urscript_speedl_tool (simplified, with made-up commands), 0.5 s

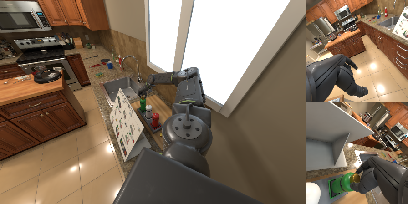R -83 528 645, 1 100 -1, -95 2 32, 10, tips 10 23 104, 13 54 105, 6 36 59, -8 34 53, -17 33 48. L -485 368 -240, 18 97 18, 71 0 -71, 37, tips 12 -5 104, 13 -73 106, 5 -37 62, -9 -34 55, -18 -33 50. Base. Head -65 42. Camera 1621, 0 66 75, 100 0 0

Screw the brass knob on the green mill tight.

right: speedl(in_tool([0.003, 0.002, 0.000, -0.02, 0.01, 1.45]), a=5)
right: rq_move(255)
right: set_thumb([0.003, 0.000, 0.001])
right: set_index([0.000, 0.000, 0.000])
right: set_middle([0.000, 0.000, -0.010])
right: set_ring([0.000, 0.000, -0.007])
right: set_little([-0.001, 0.000, -0.007])
left: speedl(in_tool([0.000, -0.001, 0.000, 0.00, 0.00, 0.00]), a=5)
left: rq_move(138)
left: set_thumb([0.000, 0.000, 0.000])
left: set_index([0.000, 0.000, 0.000])
left: set_middle([0.000, 0.000, 0.000])
left: set_ring([0.000, 0.000, 0.000])
left: set_little([0.000, 0.000, 0.000])
set_base([0.000, 0.000, 0.000])
set_head([0.00, 0.00])
